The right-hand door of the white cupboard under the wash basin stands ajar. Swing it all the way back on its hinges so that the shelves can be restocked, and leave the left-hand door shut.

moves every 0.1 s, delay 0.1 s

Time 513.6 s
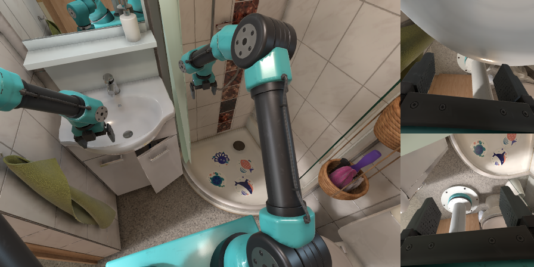C552 R504654429500600500596500529094 L401652357500600499596500528094

hold
R500506495501501502500
R501516486502501504495
R501526477503502507500
R499534471504503510500
R495537467504504512500
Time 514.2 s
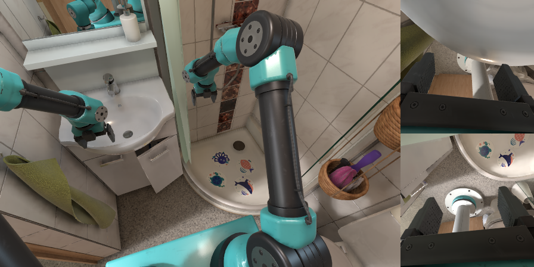C552 R504661424494600503596505527089 L401652357500600499596500528094

R491538465504505513495
R489537466503505514500
R486537466502505515500
R483536467502506515500
R480535468501506516495
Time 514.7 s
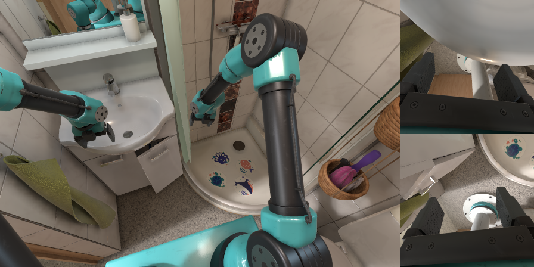C552 R498683404468594511594530518084 L401652357500600499596500528094

R478535469501506516500
R476534469500507517500
R475531473500507517500
R475528475499507517496
R475525478499507517500
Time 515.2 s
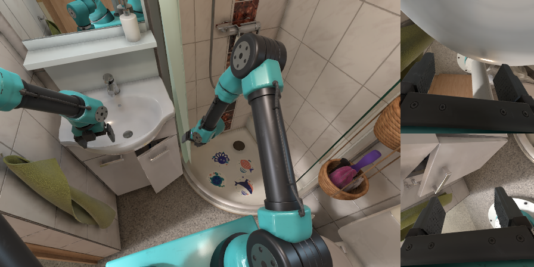C552 R485701388443580517582557507075 L401652357500600499596500528094

R476523481499508517497
R476521484499508517500
R476519486500507517500
R476517489500507517500
R477515491500508517495
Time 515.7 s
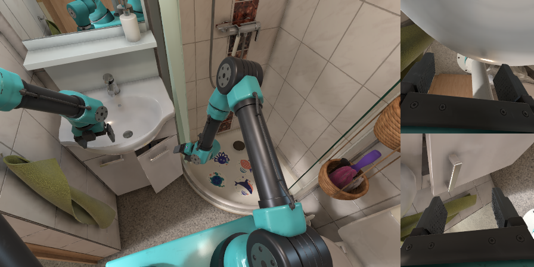C552 R472712379424560526561579496072 L401652357500600499596500528094

R478512494501508517500
R478510496502508517500
R480508498502507516500
R481507500502507516495
R482504502503507517500
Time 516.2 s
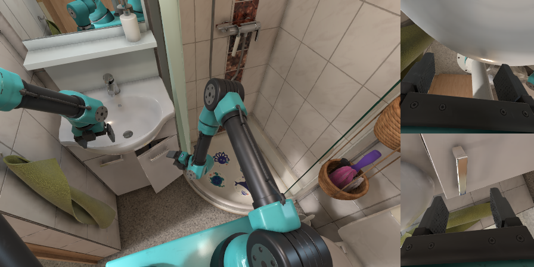C552 R461718376414534539532594490063 L401652357500600499596500528094

R483502504504507517500
R487501505504506515500
R490500504503505512500
R495500503502503507500
R498500501501501503497
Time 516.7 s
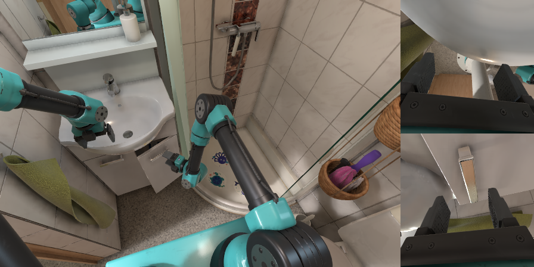C552 R453718378413508549506600494062 L401652357500600499596500528094

R500500501501500501497
R500500500500500500500
hold
hold
R499501501500500500491
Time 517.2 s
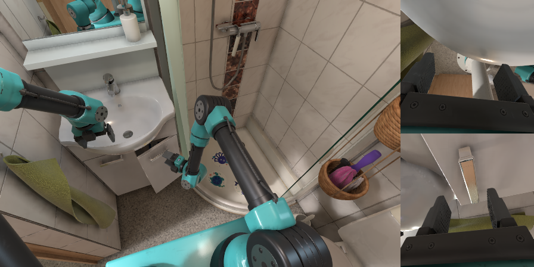C552 R453718378413506550504600495059 L401652357500600499596500528094

R492503504
R484505507500499500492
R480505508
R480505508500500500495
R484504507
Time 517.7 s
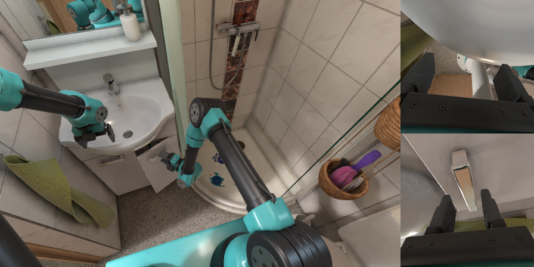C552 R447720381413506549504600495042 L401652357500600499596500528094

R488502506500500499463
R493500504
R497500501500500500500
hold
R500499500
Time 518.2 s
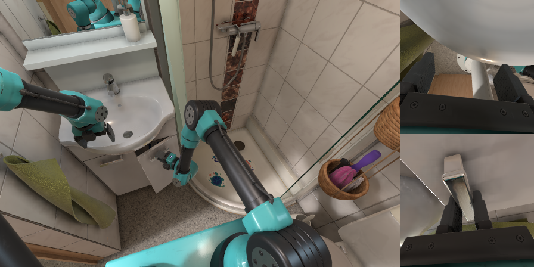C552 R442721384413507549505600495020 L401652357500600499596500528094

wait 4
R500498500
hold
hold
R505498496500496500500
R512498491500491500500
R520498487501487500500
R526498485501485500500
R530499486501484499500
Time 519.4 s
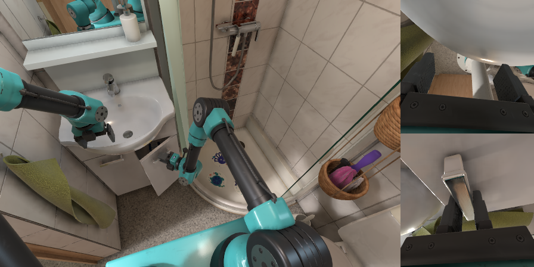C552 R445721381408506539505600495020 L401652357500600499596500528094

R531499489500485499500
R532499492501485499500
R533499495501484499500
R534499499501484499500
R533499502501485499500
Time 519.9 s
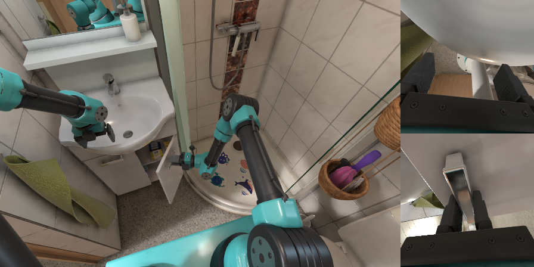C552 R462721374400506504506600498020 L401652357500600499596500528094

R533499506501485500500
R532499508501485500500
R528499510501487499500
R522499510501489500500
R516499508501492500500
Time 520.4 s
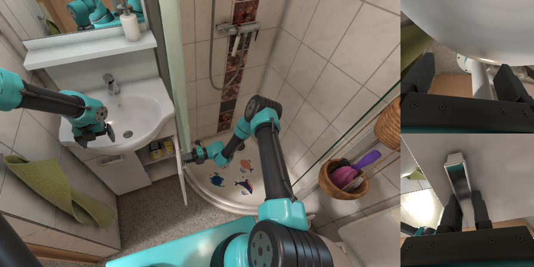C552 R478721376404507472507600501020 L401652357500600499596500528094

R510499506501495500500
R505499504
hold
hold
R505499504501500500525 L500500500
R507499505501500500540
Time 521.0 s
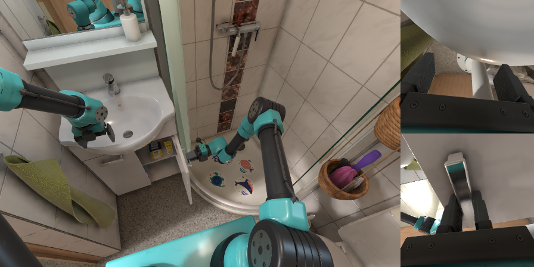C552 R482721378407507463506600502020 L401652357500600499596500528094

R513498507
R517499507500499500540
R527498511500500500536 L500500500
R537498515500500500537
R539497515
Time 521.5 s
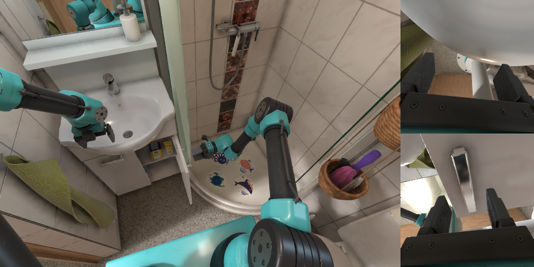C552 R492720383407507463506600503061 L401652357500600499596500528094

R534498513500500500524
R524498510
R514499506
hold
R501500500
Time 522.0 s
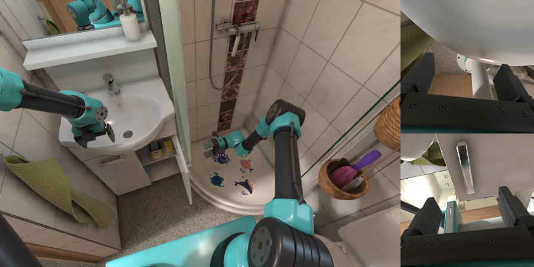C552 R506719388407507463506600503090 L401652357500600499596500528094

hold
hold
hold
R500500500
hold
R500501500
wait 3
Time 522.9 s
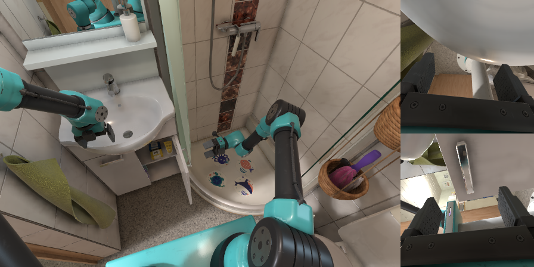C552 R506719388407507463506600503090 L401652357500600499596500528094

hold
hold
hold
hold
hold
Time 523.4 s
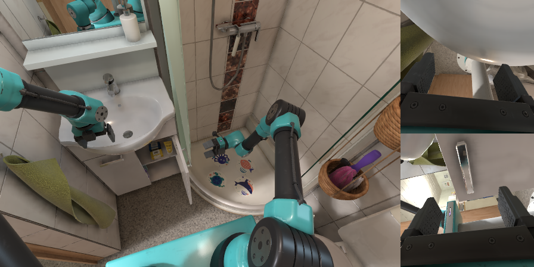C552 R506719388407507463506600503090 L401652357500600499596500528094

hold
hold
hold
hold
hold
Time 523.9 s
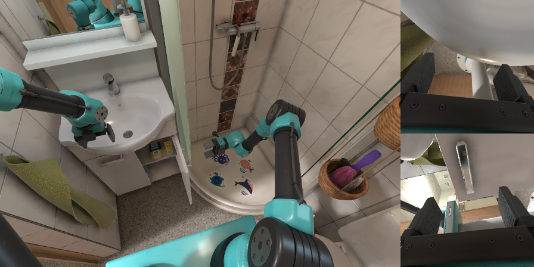C552 R506719388407507463506600503090 L401652357500600499596500528094

done
